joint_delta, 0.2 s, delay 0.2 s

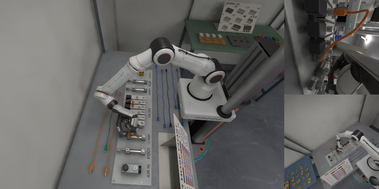R joints -12 58 80 5 118 103, 502 308 71, -16 83 -53, -98 -18 3, 0, tips 25 50 154, 26 78 157, 9 64 89, -15 62 79, -31 60 72. Torso joints 558. Base. Camera 460 617 903, -2 -60 -80, -100 -5 6

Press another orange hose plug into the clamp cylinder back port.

R502520481487518497500t505526487i506475484m500500500r500500500l501500501 B500500500
